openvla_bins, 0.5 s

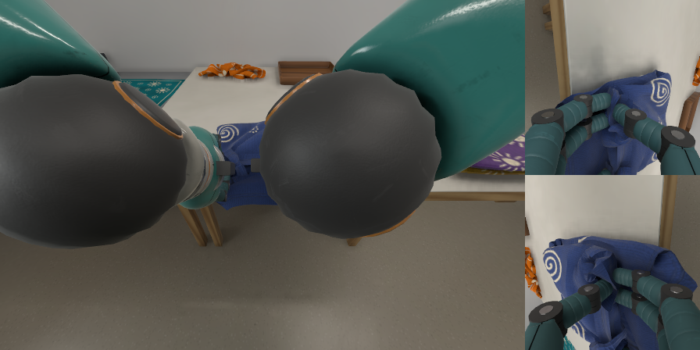R 33 -12 323, 0 -2 100, 0 100 2, 0, tips 0 -8 143, 12 8 145, -12 8 145. L -75 -10 320, -1 -2 100, 2 -100 -2, 0, tips 0 8 144, 12 -9 145, -12 -9 145. Base. Head 0 45. Camera 1047, 0 -71 -71

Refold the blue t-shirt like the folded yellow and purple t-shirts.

128 131 130 128 128 128 1 128 128 128 128 128 128 128 128 128 128 128 128 128 128 128 0 128 128 128 128 128 128 128 128 128 128 128 128 128 128
